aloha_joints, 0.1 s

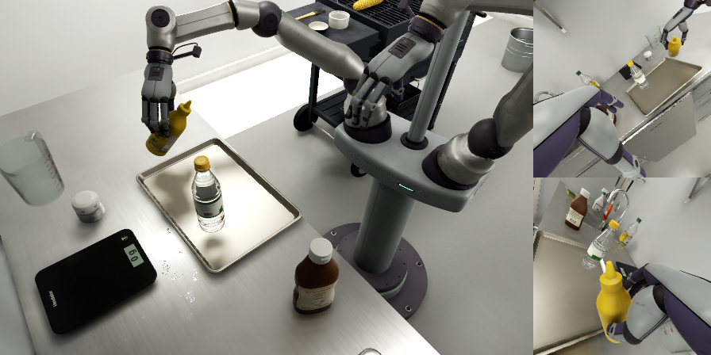R joints 26 38 49 -153 -68 101, 634 -396 138, 14 9 -99, 74 65 17, 51, tips 17 16 137, 26 85 138, 6 81 138, -14 77 134. L joints -54 7 98 -38 65 47, 390 42 288, 0 0 -100, -97 23 0, 106, tips 17 12 136, 28 -115 137, 6 -116 138, -18 -116 134. Camera 1025 349 768, -49 -49 -72, -70 72 -1
[-0.935, 0.115, 1.715, -0.663, 1.127, 0.826, 1.00, 0.017, 0.012, 0.136, 0.028, -0.115, 0.137, 0.006, -0.116, 0.138, -0.018, -0.116, 0.134, 0.453, 0.667, 0.855, -2.667, -1.183, 1.770, 0.48, 0.017, 0.016, 0.137, 0.026, 0.085, 0.138, 0.006, 0.081, 0.138, -0.014, 0.077, 0.134]

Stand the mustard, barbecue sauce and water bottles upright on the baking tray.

[-0.935, 0.115, 1.715, -0.663, 1.127, 0.826, 1.00, 0.017, 0.012, 0.136, 0.028, -0.115, 0.137, 0.005, -0.116, 0.138, -0.018, -0.116, 0.134, 0.459, 0.661, 0.863, -2.654, -1.229, 1.922, 0.35, 0.018, 0.041, 0.132, 0.025, 0.068, 0.135, 0.005, 0.073, 0.135, -0.014, 0.077, 0.134]
